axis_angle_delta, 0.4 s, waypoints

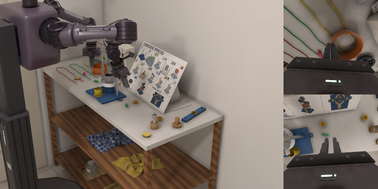R 433 -229 153, 34 -6 -94, -17 -99 0, 14. L 596 337 45, 0 0 -100, 64 -77 0, 3. Base. Camera -760 -1754 1040, 58 68 -44, 76 -65 0

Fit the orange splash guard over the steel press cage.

right position: 0.0 0.0 0.0
left position: -0.5 -2.2 7.0; gripper: 0.0
base: 0.0 0.0 0.0
